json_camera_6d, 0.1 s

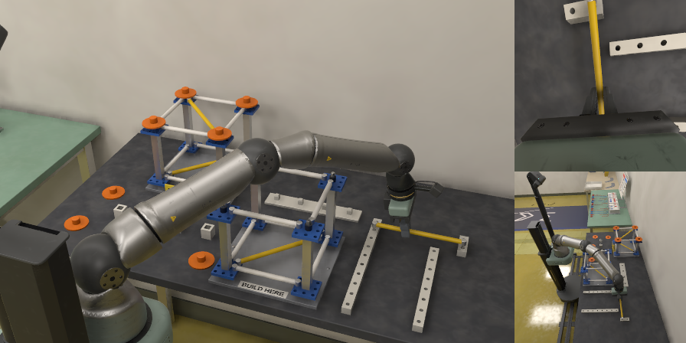R 381 150 1598, 22 80 56, -35 60 -72, 11. Base. Camera 1032, -2 -84 -54
{"arm": {"position": [0.381, 0.150, 1.598], "rotation": [0.910, 0.038, -0.412, -0.349, 0.605, -0.716], "gripper": 0.011}, "base": [0.000, 0.000, 0.000]}

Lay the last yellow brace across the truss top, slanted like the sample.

{"arm": {"position": [0.373, 0.121, 1.577], "rotation": [0.897, 0.055, -0.439, -0.381, 0.598, -0.705], "gripper": 0.000}, "base": [0.000, 0.000, 0.000]}
